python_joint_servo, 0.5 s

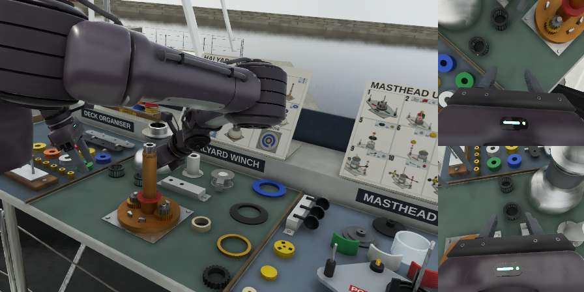R joints 78 30 -105 79 -30 21 -122, 550 23 65, 4 71 -70, 100 -7 0, 61. L joints 95 62 -120 122 -42 -13 -90, 432 155 82, 26 -33 -91, -79 -61 0, 61. Torso joints 806. Base. Camera -148 -561 501, 82 44 -37, 50 -86 8
right.servo_j([1.353, 0.523, -1.828, 1.373, -0.522, 0.361, -2.138])
right.gripper.move(0.061)
left.servo_j([1.666, 1.076, -2.091, 2.138, -0.726, -0.219, -1.562])
left.gripper.move(0.061)
torso.move(0.806)
base.move(0.000, 0.000, 0.000)

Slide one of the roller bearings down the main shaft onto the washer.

right.servo_j([1.325, 0.435, -1.806, 1.339, -0.508, 0.262, -2.067])
